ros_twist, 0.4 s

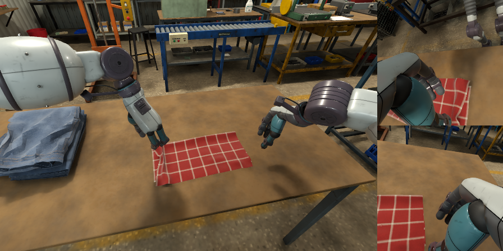R 614 -374 137, 1 29 -96, 90 -43 -12, 48, tips 21 23 153, 30 91 154, 6 92 155. L 668 28 160, 25 2 -97, 74 64 20, 41, tips 21 -28 154, 30 -89 154, 6 -89 155. Base. Head -12 41. Camera 219 -17 597, 74 -15 -66, -20 -98 0

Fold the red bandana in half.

right_twist: {linear: {x: -0.001, y: 0.011, z: -0.008}, angular: {x: -0.08, y: -0.06, z: 0.65}}
right_gripper: {position: 0.041}
right_thumb: {thumb_x: 0.000, thumb_y: 0.010, thumb_z: -0.001}
right_index: {index_x: 0.000, index_y: -0.003, index_z: 0.002}
right_middle: {middle_x: 0.000, middle_y: 0.002, middle_z: 0.001}
left_twist: {linear: {x: 0.049, y: -0.095, z: -0.004}, angular: {x: 0.02, y: 0.12, z: 0.23}}
left_gripper: {position: 0.041}
left_thumb: {thumb_x: 0.000, thumb_y: 0.000, thumb_z: 0.000}
left_index: {index_x: 0.000, index_y: 0.000, index_z: 0.000}
left_middle: {middle_x: 0.000, middle_y: 0.000, middle_z: 0.000}
cmd_vel: {linear: {x: 0.000, y: 0.000}, angular: {z: 0.000}}
head: {pan: 0.00, tilt: 0.00}
